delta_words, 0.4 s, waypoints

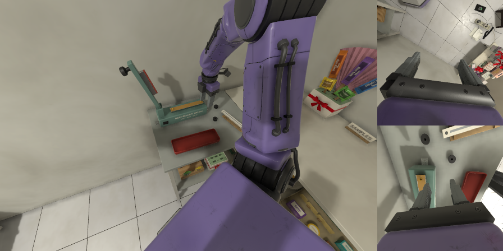R 87 458 510, 0 100 0, 55 0 -83, 48. L -573 280 -69, 0 100 0, -71 0 -71, 94. Head -45 52. Camera 582, 0 79 62, 100 0 0

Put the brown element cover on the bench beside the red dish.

R left 93 down 27 away 24 cw 12 L away 1 tipaway 0 E501500
